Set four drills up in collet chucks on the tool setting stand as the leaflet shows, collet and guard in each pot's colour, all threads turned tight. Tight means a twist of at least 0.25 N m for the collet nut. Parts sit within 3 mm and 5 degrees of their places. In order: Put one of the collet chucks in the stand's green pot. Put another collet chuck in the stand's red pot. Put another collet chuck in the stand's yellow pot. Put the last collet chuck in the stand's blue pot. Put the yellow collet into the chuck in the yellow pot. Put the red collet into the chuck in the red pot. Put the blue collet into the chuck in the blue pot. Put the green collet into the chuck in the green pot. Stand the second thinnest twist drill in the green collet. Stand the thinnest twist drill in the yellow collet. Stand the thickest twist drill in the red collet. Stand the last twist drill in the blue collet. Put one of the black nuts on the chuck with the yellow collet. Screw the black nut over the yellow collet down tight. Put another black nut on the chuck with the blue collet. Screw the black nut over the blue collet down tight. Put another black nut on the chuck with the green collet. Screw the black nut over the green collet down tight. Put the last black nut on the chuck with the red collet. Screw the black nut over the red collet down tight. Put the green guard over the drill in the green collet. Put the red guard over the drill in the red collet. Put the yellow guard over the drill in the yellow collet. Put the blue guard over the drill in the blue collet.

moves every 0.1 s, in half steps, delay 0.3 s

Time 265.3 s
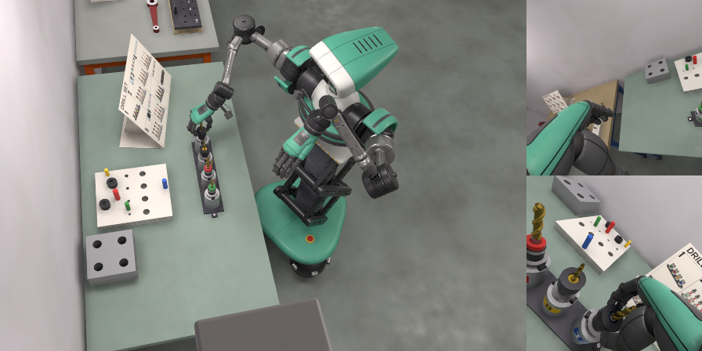C558 R463921561500600500407500463036t514520624i524571626m507570625r490540563l479539557e503867655 L541822466499600500574501567096t515512623i521394624m504394625r487393622l472396602e615834456

R500500500502610499500t503514498m499494498r500501497l500501498
R499500498503610501500
R501500497503610501500
R501500497502610499500r500501499l500501499e479486422 Le500500500
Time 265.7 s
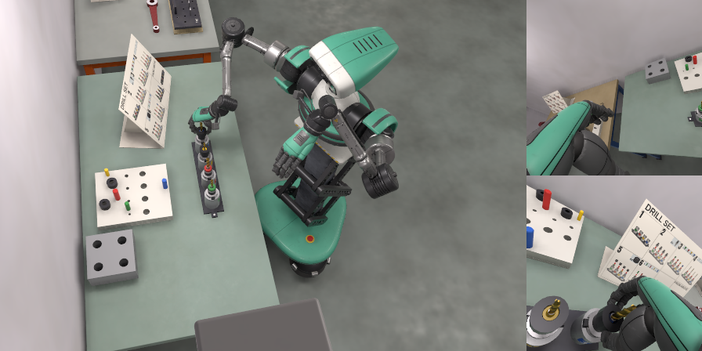C558 R463922562500600499405501531036t514520624i524570626m507570625r490540559l479539554e490858639 L541822466499600500574501567096t515512623i521394624m504394625r487393622l472396602e615834456

R499500498499610498500e490482437
R499500498500610500500e494482448
R499500498500610500500t504514497r499501499l500501499
R499500498499610498500e496504481
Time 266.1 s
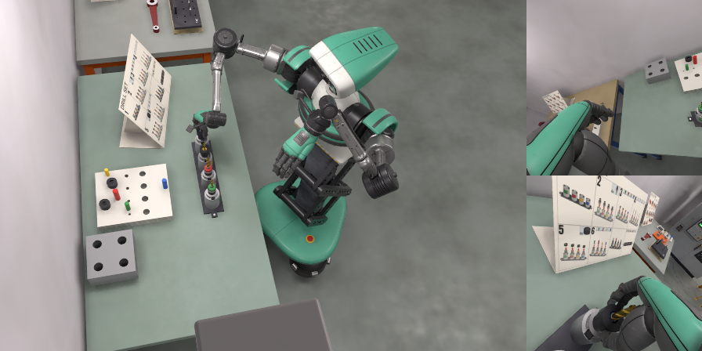C558 R463922562500600500459500591035t514520624i524570626m506570625r490541557l478540552e484855619 L541822466499600500574501567096t515512623i521394624m504394625r487393622l472396602e615834456

R499500498499610498500 Le496504500
R497500499498610501500
R497500499498610501500e501510527
R497500499497610499500
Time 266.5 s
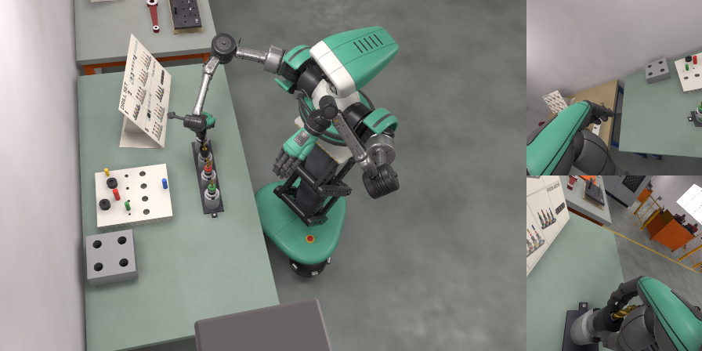C558 R464922561500600500539500592035t514521624i524570626m506571625r490542556l478542551e482853612 L541822465499600500574501567096t515512623i521394624m504394625r487393622l472396602e615833456

R497500499497610499500
R497500502498612501500
R497500502498612501500
R497502502497612502500
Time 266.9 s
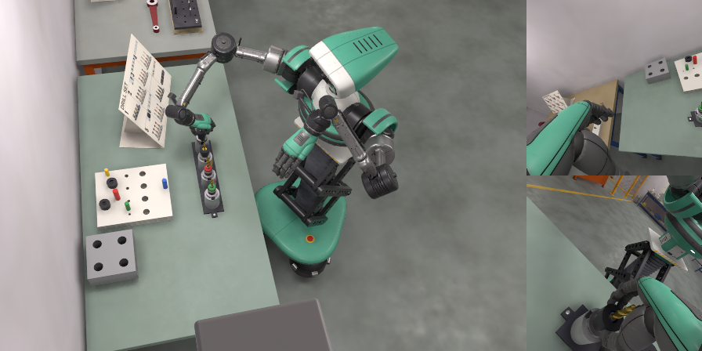C558 R464922561500600501594500534035t515521624i524571626m506571625r489542556l478542551e483856617 L541822465499600500574501567096t515512623i521394624m504394625r487393622l472396602e615834456

R497502502497610502500
R497502502497610502500
R497502502498608501500
R499500503498594501500
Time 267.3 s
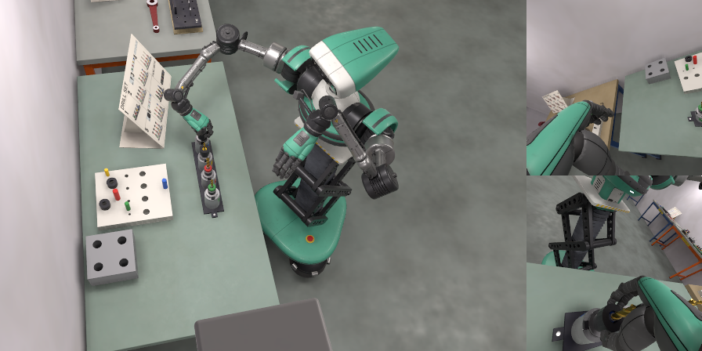C558 R463922561500600502589501454035t515521624i524571626m506570625r489542556l478542551e488859634 L541822465499600501574501567096t515512623i521394624m504394625r487393622l472396602e615834456

R499500503497572502500
R498500501497540502500
R498500501498514501500
hold
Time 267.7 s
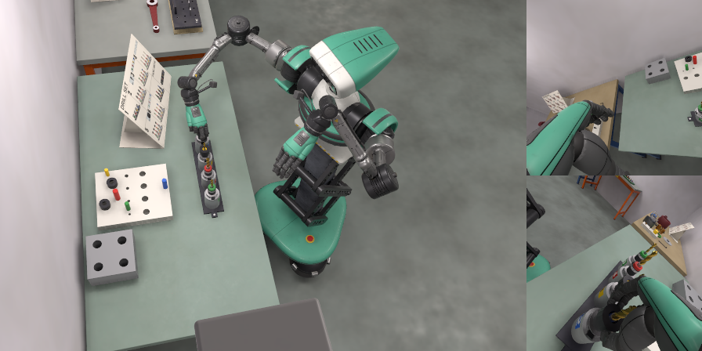C558 R463922561501600501531501405035t515521624i524571626m506570625r489542556l478542551e499864651 L541822465499600501574501567096t515512623i521394624m504394625r487393622l472396602e615834456

hold
Rt501507499i499495499m500497499
Rt499500500i499500500m500500501
Rt500499500i500501500m500501500
